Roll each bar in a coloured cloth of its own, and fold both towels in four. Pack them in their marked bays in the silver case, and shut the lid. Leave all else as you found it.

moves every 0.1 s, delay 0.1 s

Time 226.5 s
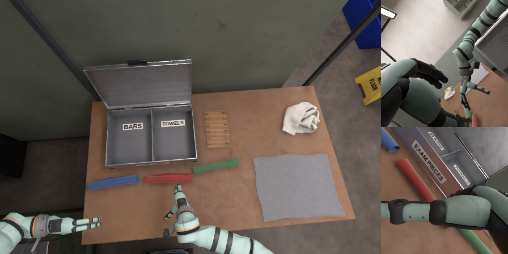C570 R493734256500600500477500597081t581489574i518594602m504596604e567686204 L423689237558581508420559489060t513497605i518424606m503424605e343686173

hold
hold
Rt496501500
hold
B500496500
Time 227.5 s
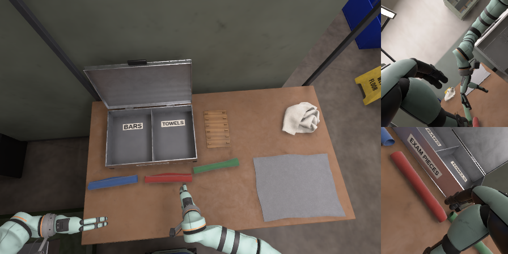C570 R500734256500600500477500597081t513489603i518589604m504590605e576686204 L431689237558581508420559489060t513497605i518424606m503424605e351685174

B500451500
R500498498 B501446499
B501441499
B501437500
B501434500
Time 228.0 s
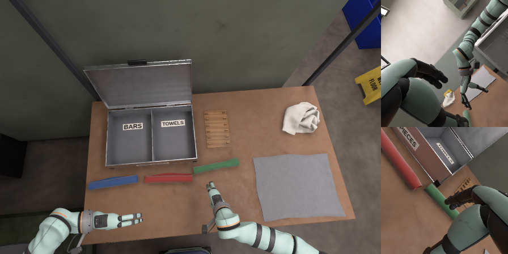C570 R528734259500600500478500597081t513489603i518589604m504590605e604686207 L459689240558581508420559490060t513497605i518424606m503424605e379685177

L502498499 B501432499
B501431499
B501431500
B501432500
B501434500
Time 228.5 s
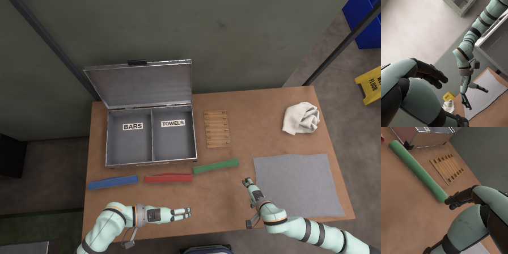C570 R567734263500600500478500597081t513489603i518589604m504590605e641686211 L497689244558581508420558490060t513497605i518424606m503424605e416685181

B500438500
B500442499
R498498498500500500500 B501446499
B501452500
B501459500
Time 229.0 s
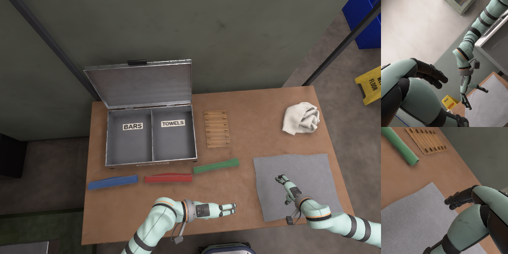C570 R601734266500600500478500598081t513489603i518589604m504590605e675686214 L532689248558581508419558490060t513497605i518424606m503424605e450685185

B500466500
B500473500
B500481500
B500490500
hold
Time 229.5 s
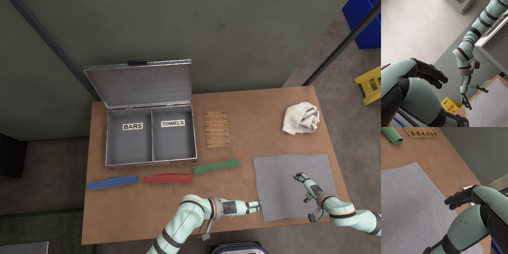C570 R618734268500600500478500597081t513489603i518589604m504590605e692686216 L550689249558581508419558490060t513497605i518424606m503424605e468685186

hold
hold
hold
hold
Rt500506501i500498500m500498500 L502499499500498501500t500499500m500502500
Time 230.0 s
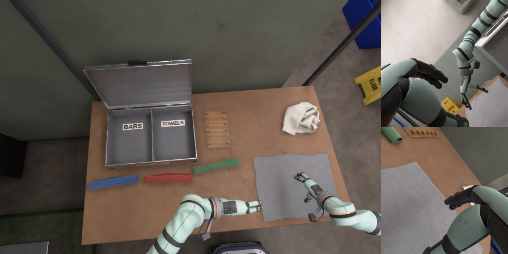C570 R618734268500600500478500597081t513489603i518589604m504590605e693686216 L549689249558581508420559490060t513497605i518424606m503424605e469685186

R500498499t500513501i500493501m500492500 L501501500499496502500t500495500i500504500m500505500e500503500
Rt500517501i500488501m500487500 L500504500498494503500
R498498499499501500500t500514500i500486500m500487500 L500506501498491504500e499504498
R498498499t500506500i500488500m499488500 L501507501497487506500t500498500i500501500e498502496
R498498499499501500500t500505500i500498500m499498500 L502509502496485507500t500489500i500506500m500504500
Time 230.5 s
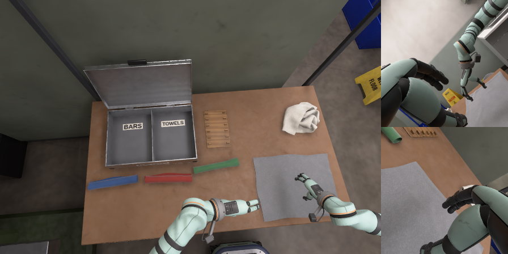C570 R618734268500600499478501598061t513505604i518578605m504579605e693686216 L549691250554584511419555481052t513493605i518428606m503429605e468686185

R499497499499502500500t501516499i500492500m500495500 L502509502496485507500t500499500i500501500m500501500
R499497500499502499500t500501500i500498500 L502509502496485507500t500501500
R498498500498501499500t500507500i500493500 L501509503496485507500m500498500
Rt499493500i500501500 L501509503497485507500
R498498499499501500500 L502508503497485507500
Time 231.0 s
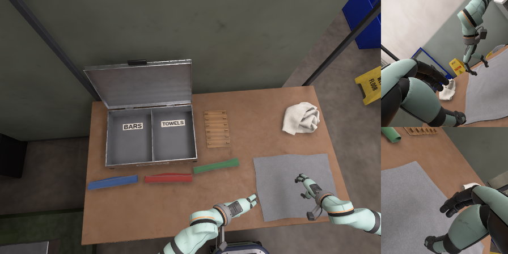C570 R617734268501600497481503598044t513513604i518569605m504571605e690685218 L550698252538591517422541453048t513490605i518429606m503430605e466679182

R498497499i500503500 L502508502496485507500t500501500
R498497499499501500500t500497500 L502509502496485507500
R498497499499501500500 L502509503496485507500
R498498499499501500500 L502510503496484506500
R498498499499502500500 L501511503496484506500
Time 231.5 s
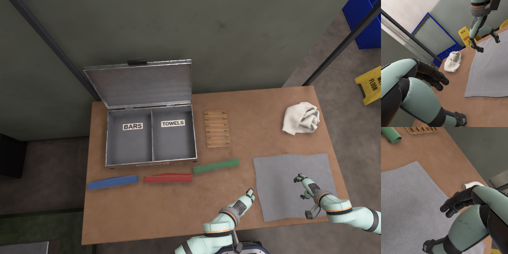C570 R616733268501600495483505598050t512508604i518571605m504571605e689685219 L550704255520596518434527430050t513492605i518429606m503429605e468672185

R498498499498502500500 L501512504495485505500
R497498499 L501513504494485504500
R496497498499501500500 L502515504493485503500
R496497498499502500500 L502517505493485502500
R497498498499502499500 L501517505493484502500
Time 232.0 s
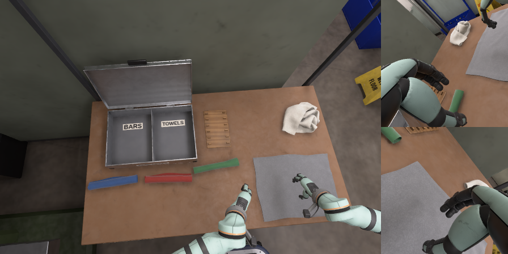C570 R614733268501600492485508599050t512508604i518571605m504571605e687684220 L550711257508599512454515413050t513492605i518429606m503429605e473671192

R497498498498501499500 L500517504493484502500
R496497498498501500500 L501517504493485502500
R496497498499502500500 L501517505493485503500
R496497497499502500500 L501517504493485503500
R496497498499501500500 L501517504493486502500
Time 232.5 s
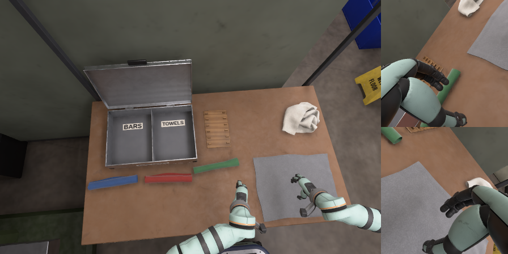C570 R612732267501599489489511599050t512508604i518571605m504571605e684683222 L550723260502600498485499401050t513492605i518429606m503429605e481673200

R497498498499501500500 L501515504494487502500
R497498498499501500500 L500512503495489502500
R498498498499501500500 L500508502496492501500
R499498498 L500504500498495500500
L500501499
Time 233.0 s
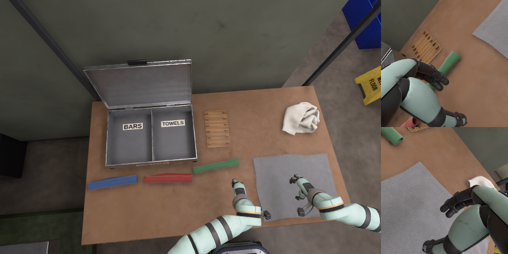C570 R610732267501599486491514599050t512508604i518571605m504571605e682682223 L550731263501599487508487401050t513492605i518429606m503429605e488674206

hold
hold
B500496500
B501486500
R502499499 B502472501
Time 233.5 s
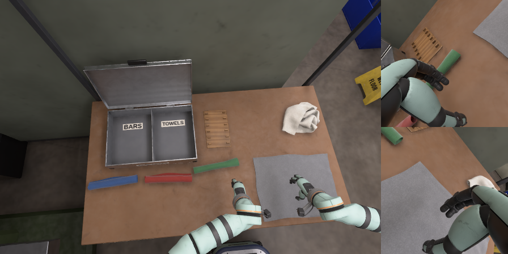C570 R611732267501599486491514599050t512508604i518571605m504571605e683682223 L551732263502599487509487401050t513492605i518429606m503429605e489674206

B502459501
B502450501
B503444501
B503442501
B503446502
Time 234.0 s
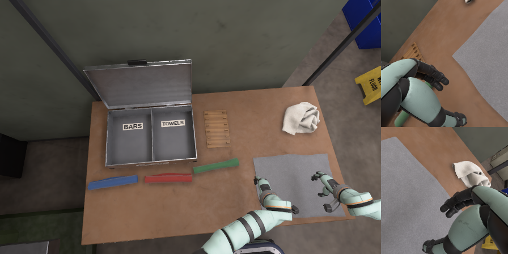C570 R637732271501599486491514599050t512508604i518571605m504571605e706682226 L577732266501599487509487401050t513492605i518429606m503429605e512674209

B503453502
B502463501
B501477500
hold
hold
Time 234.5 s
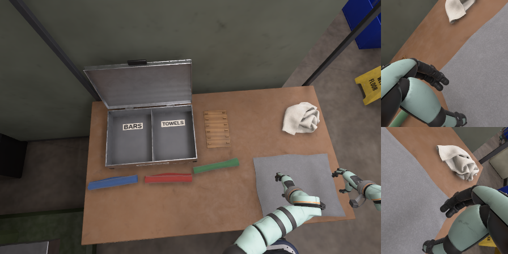C570 R657732274500599486490514599050t512508604i518571605m504571605e727682230 L597732269501599487510487401050t513492605i518429606m503429605e533674212

hold
hold
R504499500
hold
hold
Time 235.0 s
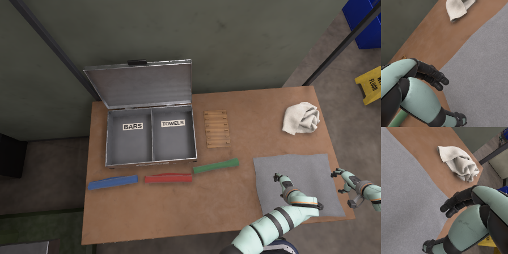C570 R655732274501599486490514599050t512508604i518571605m504571605e728682230 L595732269502599487510487401050t513492605i518429606m503429605e534674212

hold
hold
hold
R500501499 L500501499
R501505499501500500500 L501505500501500500500
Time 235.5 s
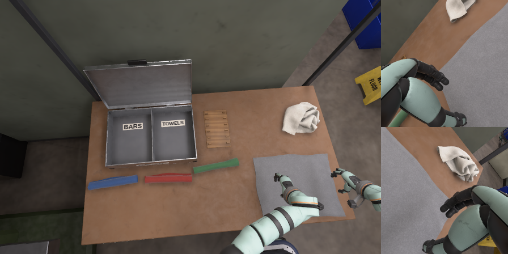C570 R655732274501599486490514599050t512508604i518571605m504571605e728682230 L595732269502599487510487401050t513492605i518429606m503429605e534674212

R501511500503501500500 L501511501503501500500
R500516500504502500500 L500516501504502501500
R499521500505502500500 L499521501505502501500
R499524500506502501500 L499524502506502500500
R499524500506501501500 L500525502506502500500
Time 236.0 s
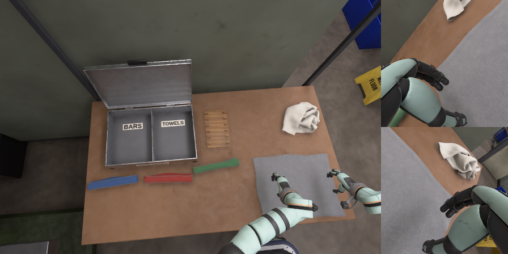C570 R655740274501600492492508599050t512508604i518571605m504571605e727687230 L595740270500600492508492401050t513492605i518429606m503429605e533680212

R500523500505501500500 L500523501505501500500
R501517500503501500500 L499517500
R500511499 L500511500502500500500
R500508499 L500508499
R501507499 L500506499
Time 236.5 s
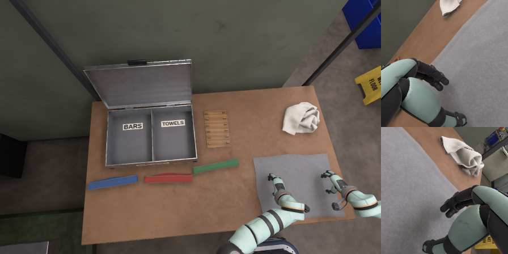C570 R655752275500600499494501600050t512508604i518571605m504571605e727695229 L595752272500600499506499400050t513492605i518429606m503429605e533688211

R500506499 L500506499
R500506499 L500507499
R500506499 L500506499
R500505499 L500504499
R500503499 L500502499
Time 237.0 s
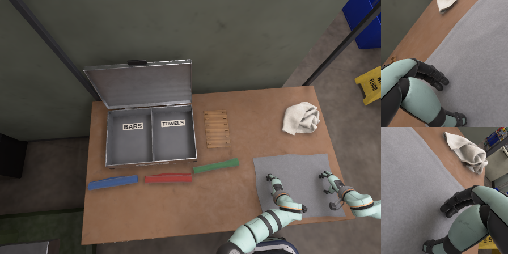C570 R655756275500600499494501600050t512508604i518571605m504571605e727698229 L595756272500600500506500400050t513492605i518429606m503429605e534691211

L500501499
L500501499
R500501499
Li500501499
Rt500500501m499500501
Rt500504500i500497500m500498500 Lt500498500i500502500m500503501
Rt500506500i500495500m500495500 L500501499t500496499i500506500m500505500
Rt500505500i500495500 Lt500496500
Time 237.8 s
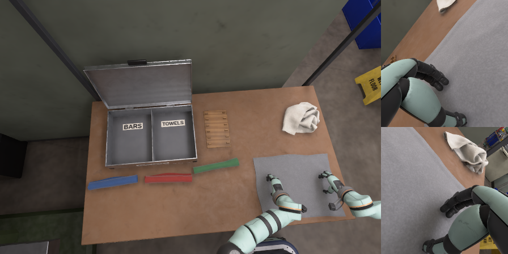C570 R655756275500600499494501600049t512509604i518570605m504570605e726699228 L595756272500600500506500400049t513492605i518430605m503430605e534692211

Rt500505500i500495500m500495500 Lt500495500i500505500m500505500
Rt500504500i500495500m500495500 Lt500495500i500505500m500505500
Rt500504500i500495500 Lm500505500
Rt500504500i500495500m500496500 Lt500496500i500505500m500505500
Rt500504500i500495500m500496500 Lt500496500i500504500m500505500
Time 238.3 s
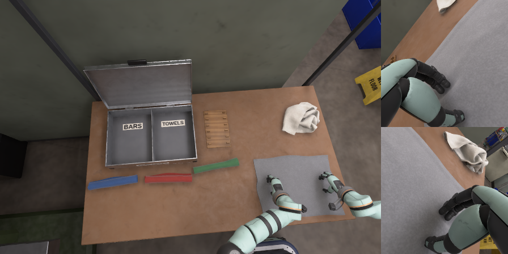C570 R655756275500600499494501600037t512514604i518564605m504564605e726699228 L595756272500600500506500400038t513487604i518436605m503437605e534692211

Rt500504500i500495500m500496500 Lt500496500i500504500m500505500
Rt500504500i500495500m500496501 Lt500495500i500504500m500505500
Rt500505500i500495500m500496501 Li500504500m500504500
Rt500505500i500495500m500496500 Lt500495500i500504500m500504500
Rt500505500i500495500m500495500 Lt500495500i500504500m500504500
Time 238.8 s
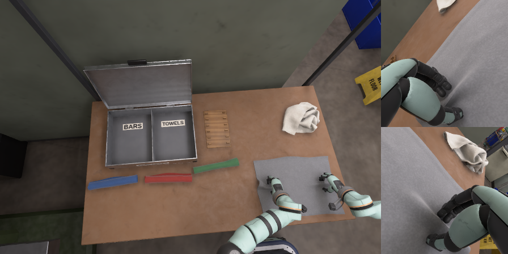C570 R655756275500600499494501600027t512518605i518558605m504558605e726699228 L595756272500600500506500400028t513483605i518441605m503443605e534692211

Rt500505500i500494500m500495500 Lt500495500i500504500m500504500
Rt500506500i500494500m500495500 Lt500495500i500504500m500504500
Rt500506500i500494500m500495500 Lt500494500i500504500m500504500
Rt500506500i500494500m500495500 Lt500494500i500505500m500504500
Rt500506500i500494500m500495500 Lt500494499i500505500m500504500
